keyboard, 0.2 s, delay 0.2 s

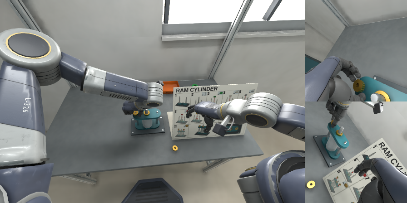R 192 446 255, 0 100 0, -57 0 82, 76, tips 14 1 124, 23 93 126, 6 93 126, -10 40 66, -22 39 59. L -88 495 340, 0 100 0, 85 0 -52, 33, tips 15 -23 124, 24 -71 125, 6 -71 125, -10 -40 65, -21 -38 58. Base. Head -5 50. Camera 647, 0 77 64, 100 0 0

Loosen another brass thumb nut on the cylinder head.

L> d1 s1 e24 little -1 -1 1
